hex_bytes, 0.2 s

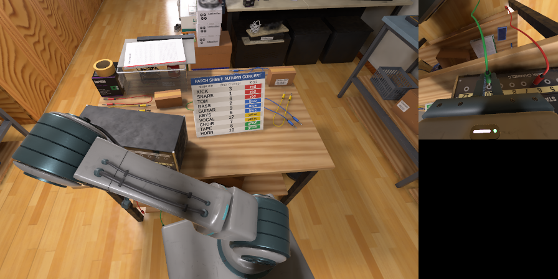R -261 794 380, 6 87 49, -99 -2 15, 13. Base. Head -17 54. Camera 1610, 0 81 59, 100 0 0

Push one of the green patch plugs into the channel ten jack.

7FC7FF83E800800800FFF800800800800800
